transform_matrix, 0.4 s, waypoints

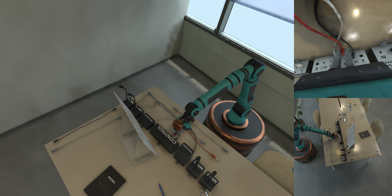R 903 -33 790, 50 7 -86, -15 99 0, 12. Base. Camera 1573 468 1929, -42 -57 -71, -84 53 7
matrix: -0.855 -0.145 0.499 0.903 -0.127 0.989 0.069 -0.033 -0.503 -0.004 -0.864 0.790; gripper: 0.012
base: 0.000 0.000 0.000

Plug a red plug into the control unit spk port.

matrix: -0.855 -0.145 0.498 0.919 -0.127 0.989 0.070 -0.031 -0.502 -0.004 -0.865 0.789; gripper: 0.000
